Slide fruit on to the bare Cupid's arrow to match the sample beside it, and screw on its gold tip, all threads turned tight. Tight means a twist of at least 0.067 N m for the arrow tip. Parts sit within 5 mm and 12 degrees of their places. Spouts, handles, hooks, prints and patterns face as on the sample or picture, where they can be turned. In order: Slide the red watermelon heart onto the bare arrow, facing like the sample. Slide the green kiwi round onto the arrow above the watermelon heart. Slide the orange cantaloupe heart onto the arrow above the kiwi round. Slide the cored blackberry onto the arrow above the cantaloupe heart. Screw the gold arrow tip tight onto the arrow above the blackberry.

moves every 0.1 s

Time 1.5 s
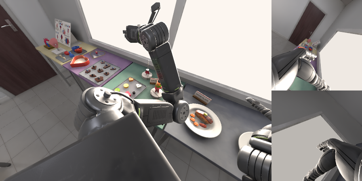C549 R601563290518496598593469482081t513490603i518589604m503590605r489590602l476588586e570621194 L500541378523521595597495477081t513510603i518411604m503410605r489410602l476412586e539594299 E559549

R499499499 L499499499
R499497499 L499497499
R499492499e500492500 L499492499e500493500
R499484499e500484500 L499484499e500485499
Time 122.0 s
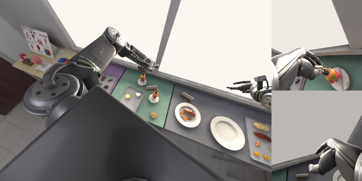C562 R620604309474582551589500546021t513516604i513563605m505537563r491534555l482532550e613584201 L515665383500600501536501407000t513469603i523457604m505455605r492466549l482467544e471570342 E537562

Lr499499499l500499499
hold
L499502499499502500500
L500503500499514500500
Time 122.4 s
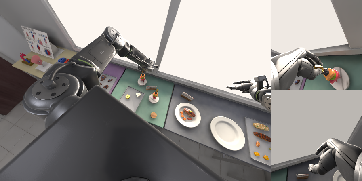C562 R620605309474582551589500546021t513516604i513563605m505537563r491534555l482532550e612584201 L515665383500600500534500406000t513469603i523457604m505455605r491466548l482466543e471570342 E537562

L500503500500527500500t506469482i493513493r500499499l500499499
L500503499500537499500
L500502499500541499500
L500503499499542500500
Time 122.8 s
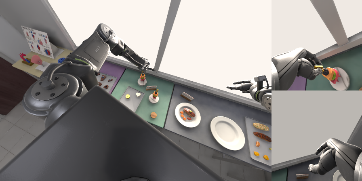C562 R620604309474582551589500546021t513516604i513563605m505537563r491534555l482532550e613584201 L515665383500600500492500400000t514469603i522456604m505456605r491465547l482465543e464568344 E537562

L500503499500540500500
L500503499500528500500i494515492m499517489r500499500
L500502499500515500500
hold
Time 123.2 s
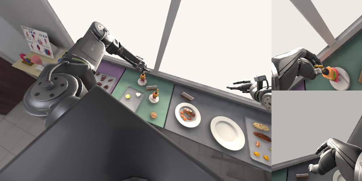C562 R620604309474582551589500546021t513516604i513563605m505537563r491534555l482532550e613584201 L515665383500600500463500407000t515469603i522455604m505456605r492464547l482465543e458566344 E537562

hold
Li494517491m499516490
L501503498500503500500
L501502498500514500500
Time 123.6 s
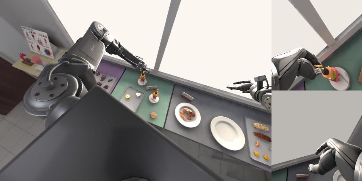C562 R620604309474582551589500546021t513516604i513563605m505537563r491534555l482532550e613584201 L515665383500600500460500408000t515468603i519455604m504456605r492464547l482465543e458566344 E537562

L501502499500527500500t503470483i497516492m499516490
L501503499499537500500
L501503499499541500500
L501502498499542500500
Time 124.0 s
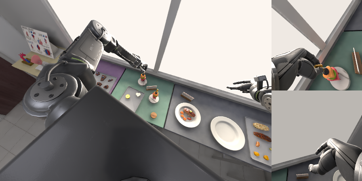C562 R620604309474582551589500546021t513516604i513563605m505537563r491534555l482532550e613584201 L516665383500600500426500432000t518468603i518453605m505458604r492464547l482465543e456565344 E537562

L500502497500540500500t499471484i498519491m499513492
L499502497500528500500
L498502497500515500500t497471484i498520490m499509494
hold
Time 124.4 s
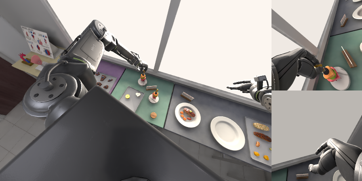C562 R620605309474582551589500546021t513516604i513563605m505537563r491534555l482532550e612584201 L516665382500600500409500458000t519467603i518452605m505460603r492464547l482465543e457564344 E537562

Lt496472484i498521489
hold
Lt494472484m499508495
hold
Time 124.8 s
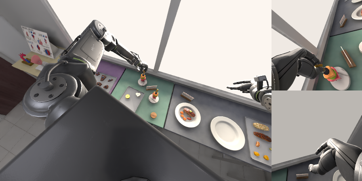C562 R620605309474582551589500546021t513516604i513563605m505537563r491534555l482532550e612584201 L516665382500600500409500458000t519467603i520452605m505460603r492464547l482465543e457565344 E537562

L499500500500500500500t497478489i497516493m499506496
L499499500t498492497i499506498m500502499
L499498500t500501500i500499500m501499500
L499496500500501500500t500501500m501498500
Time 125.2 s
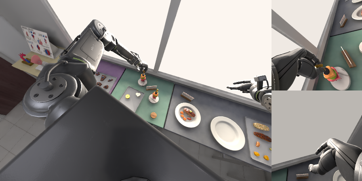C562 R620605309474582551589500546021t513516604i513563605m505537563r491534555l482532550e612584201 L516665382500600500409500458002t520469603i520450606m505459604r492464547l482465543e457564344 E537562

L499494499t499501500i500498500m500498500
L499492499t499501500i500498500m501497500
L499489499t498505500i500495500m501492501r500501501l500500501
L499482499t495513500i500489499m501484501
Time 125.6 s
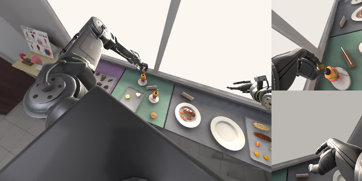C562 R620604309474582551589500546021t513516604i513563605m505537563r491534555l482532550e612584201 L516662382500600500409500458011t519473603i520446606m506453604r492465547l481465543e456562344 E537562

L499475499t495517501i500486500m500480502r500502505l500501503
L499470499t496514501i500487500m500482501r500501504l501502505
L499470499t497508500i500493500
L500478499t498503500r500500502l500500503
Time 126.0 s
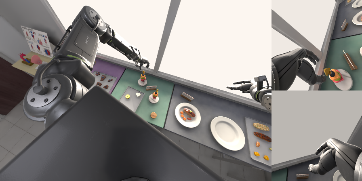C562 R620605309474582551589500546021t513516604i513563605m505537563r491534555l482532550e612584201 L516653382501600500409501459044t514489604i520432605m506433605r492466552l482467548e454554344 E537562

Ll500500501
Lr500500502l500500501
L500499499500500501500l500500501
Lr500500502
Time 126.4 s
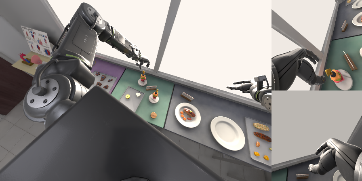C562 R620605309474582551589500546021t513516604i513563605m505537563r491534555l482532550e612584201 L516651382500600500409500459045t513489604i520432605m506432605r492466554l482467549e453552344 E537562

hold
hold
Lr500500501
L499499498500501500500
L499496492500504500500
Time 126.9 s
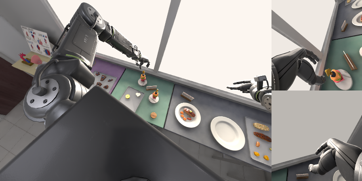C562 R620605309474582551589500546021t513516604i513563605m505537563r491534555l482532550e612584201 L516651382500600500409500459045t513489604i520432605m506432605r492466555l482467549e453552344 E537562

L497492483500507500500l501501501
L495485471500512500500
L493480462500516500500
L492478459500517500500
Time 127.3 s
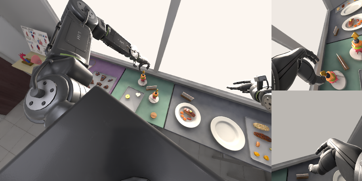C562 R620605309474582551589500546021t513516604i513563605m505537563r491534555l482532550e612584201 L514646372500600500404500473045t513489604i520432605m506432605r492466556l482468550e448549344 E537562

L493480462500516500500
L494486471500512500500
L496491480500508500500
L497496489499505500500
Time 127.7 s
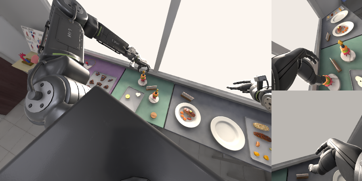C562 R620605309474582551589500546021t513516604i513563605m505537563r491534555l482532550e613584201 L512641363500600501401500486045t513489604i520432605m506432605r492466556l482468550e441545342 E537562

hold
hold
L500499499500500500500
hold
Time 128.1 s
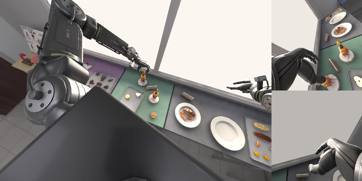C562 R620604309474582551589500546021t513516604i513563605m505537563r491534555l482532550e613584201 L512641363500600500401500488045t513489604i520432605m506432605r492466556l482468550e439546342 E537562

hold
hold
hold
hold
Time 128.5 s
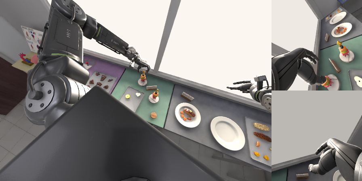C562 R620605309474582551589500546021t513516604i513563605m505537563r491534555l482532550e612584201 L513641363500600500401500488045t513489604i520432605m506432605r492466556l482468550e439546342 E537562

hold
hold
hold
hold
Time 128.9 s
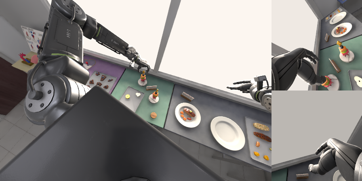C562 R620605309474582551589500546021t513516604i513563605m505537563r491534555l482532550e613584201 L513641363500600500401500488045t513489604i520432605m506432605r492466556l482468550e439546342 E537562

done
